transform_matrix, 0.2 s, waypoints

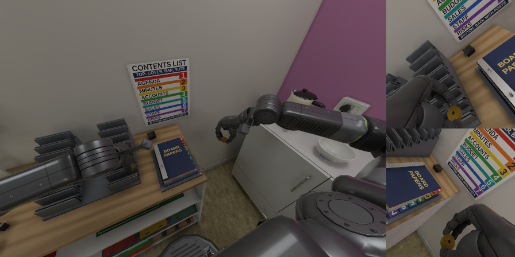R 373 -322 163, 0 0 -100, 92 40 0, 18, tips 15 30 125, 24 62 126, 5 63 125, -10 43 56, -22 42 51. L 413 70 144, 0 0 -100, -100 -4 0, 18, tips 15 -29 124, 24 -63 126, 6 -61 125, -10 -43 56, -22 -42 51. Base. Camera 77 -37 577, 67 -31 -67, -41 -91 1
right matrix: -0.397 0.918 0.001 0.373 0.918 0.397 -0.002 -0.322 -0.003 0.000 -1.000 0.163; gripper: 0.018; thumb: 0.015 0.030 0.125; index: 0.024 0.062 0.126; middle: 0.005 0.063 0.125; ring: -0.010 0.043 0.056; little: -0.022 0.042 0.051
left matrix: 0.036 -0.999 -0.005 0.413 -0.999 -0.036 -0.004 0.070 0.003 0.005 -1.000 0.144; gripper: 0.018; thumb: 0.015 -0.029 0.124; index: 0.024 -0.063 0.126; middle: 0.006 -0.061 0.125; ring: -0.010 -0.043 0.056; little: -0.022 -0.042 0.051
base: 0.000 0.000 0.000

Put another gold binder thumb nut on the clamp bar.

right matrix: -0.476 0.880 0.001 0.331 0.880 0.476 -0.001 -0.359 -0.001 0.000 -1.000 0.171; gripper: 0.004; thumb: 0.015 0.045 0.120; index: 0.023 0.056 0.124; middle: 0.005 0.054 0.121; ring: -0.011 0.043 0.056
left matrix: 0.252 -0.968 -0.001 0.412 -0.968 -0.252 0.005 0.047 -0.005 0.000 -1.000 0.139; gripper: 0.003; thumb: 0.017 -0.043 0.120; index: 0.023 -0.055 0.123; middle: 0.006 -0.055 0.122; little: -0.021 -0.042 0.051
